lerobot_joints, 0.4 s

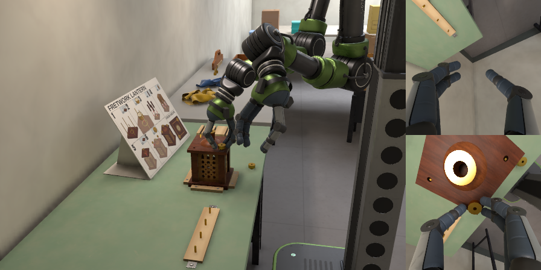R joints -54 14 76 -15 -53 -158, 414 206 940, 1 0 -100, -80 -60 0, 25, tips 0 -22 146, 12 20 146, -12 21 146. L joints 46 -14 129 -47 -89 -85, 272 559 1105, 25 43 -87, -78 62 9, 46, tips 0 32 146, 12 -31 146, -12 -31 147. Torso joints 810. Base. Camera 198 1335 1441, 22 -90 -38, -97 -23 -3
{"right_j1.pos": -54.5, "right_j2.pos": 14.3, "right_j3.pos": 76.2, "right_j4.pos": -14.7, "right_j5.pos": -52.6, "right_j6.pos": -157.6, "right_grip.pos": 20, "right_thumb_x.pos": 0.0, "right_thumb_y.pos": -21.8, "right_thumb_z.pos": 145.6, "right_index_x.pos": 11.5, "right_index_y.pos": 20.4, "right_index_z.pos": 146.3, "right_middle_x.pos": -11.5, "right_middle_y.pos": 20.9, "right_middle_z.pos": 146.3, "left_j1.pos": 45.8, "left_j2.pos": -13.7, "left_j3.pos": 129.4, "left_j4.pos": -47.1, "left_j5.pos": -89.1, "left_j6.pos": -85.5, "left_grip.pos": 36, "left_thumb_x.pos": 0.0, "left_thumb_y.pos": 31.7, "left_thumb_z.pos": 145.6, "left_index_x.pos": 11.5, "left_index_y.pos": -31.1, "left_index_z.pos": 146.2, "left_middle_x.pos": -11.5, "left_middle_y.pos": -30.8, "left_middle_z.pos": 146.6, "t1.pos": 810.1, "forward.pos": 0.0, "left.pos": 0.0, "turn_left.pos": 0.0}

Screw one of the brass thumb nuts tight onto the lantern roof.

{"right_j1.pos": -54.7, "right_j2.pos": 14.6, "right_j3.pos": 75.8, "right_j4.pos": -16.3, "right_j5.pos": -53.0, "right_j6.pos": -154.9, "right_grip.pos": 13, "right_thumb_x.pos": 0.0, "right_thumb_y.pos": -17.3, "right_thumb_z.pos": 145.6, "right_index_x.pos": 11.5, "right_index_y.pos": 16.4, "right_index_z.pos": 146.3, "right_middle_x.pos": -11.5, "right_middle_y.pos": 17.4, "right_middle_z.pos": 146.3, "left_j1.pos": 45.8, "left_j2.pos": -13.7, "left_j3.pos": 129.4, "left_j4.pos": -47.1, "left_j5.pos": -89.1, "left_j6.pos": -85.5, "left_grip.pos": 36, "left_thumb_x.pos": 0.0, "left_thumb_y.pos": 31.6, "left_thumb_z.pos": 145.7, "left_index_x.pos": 11.5, "left_index_y.pos": -30.5, "left_index_z.pos": 146.1, "left_middle_x.pos": -11.5, "left_middle_y.pos": -30.7, "left_middle_z.pos": 146.5, "t1.pos": 810.1, "forward.pos": -0.2, "left.pos": -0.1, "turn_left.pos": 0.0}
